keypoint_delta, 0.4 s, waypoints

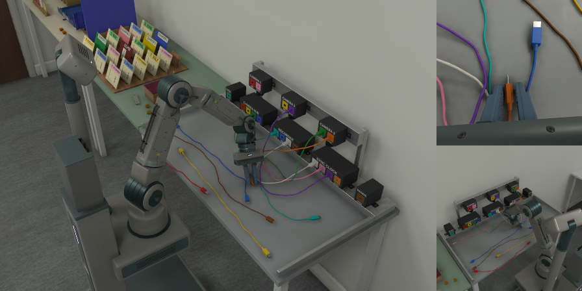R 105 1264 1390, 12 86 -49, -96 -1 -27, 17. Base. Camera 1279, -1 62 79, 100 2 0

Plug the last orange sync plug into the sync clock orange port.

R499501508500500501500500501 B500500500
